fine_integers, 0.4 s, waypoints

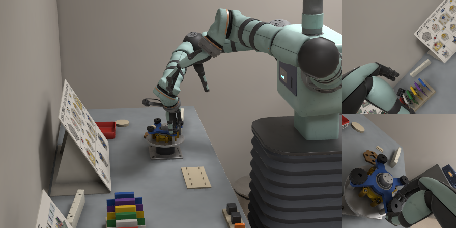R 425 -199 116, 0 0 -100, -47 -88 0, 25, tips 13 20 105, 18 58 106, 4 57 106. L 436 240 404, 0 0 -100, -100 0 0, 81, tips 13 10 103, 18 -89 104, 3 -90 105. Base. Camera 646 1688 859, -11 -94 -34, -99 11 0
42490,-19907,11609,30495,-7534,-20,2485,1292,2026,10454,1773,5805,10576,382,5737,10563,43650,24017,40442,-22226,22194,-42,8060,1269,1031,10332,1783,-8903,10426,343,-8952,10525,0,0,0

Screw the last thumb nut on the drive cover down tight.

42487,-19981,11575,28454,-13278,-50,473,1660,5152,9154,1697,3676,9748,381,4715,10142,43685,24010,40426,-22220,22189,-39,8060,1267,1031,10331,1784,-8903,10426,343,-8952,10525,-9,-10,-1
